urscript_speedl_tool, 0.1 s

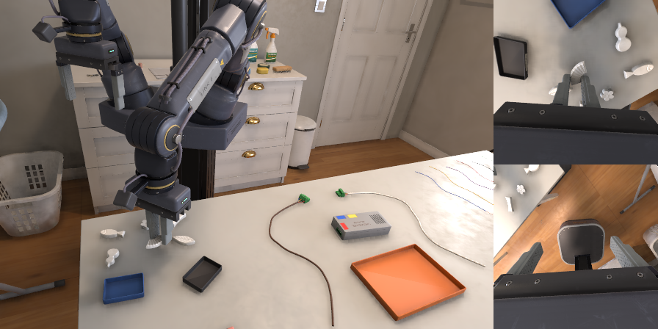R -308 255 663, 0 100 0, -97 0 26, 110. L -130 450 466, 0 100 0, -91 0 41, 18. Camera 488, 5 51 86, 100 -9 0

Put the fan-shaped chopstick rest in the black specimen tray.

speedl(in_tool([0.000, 0.000, 0.000, 0.00, 0.00, 0.00]), a=5) # right
rq_move(0) # right
speedl(in_tool([0.008, -0.218, -0.024, 0.00, -0.01, 0.23]), a=5) # left
rq_move(255) # left
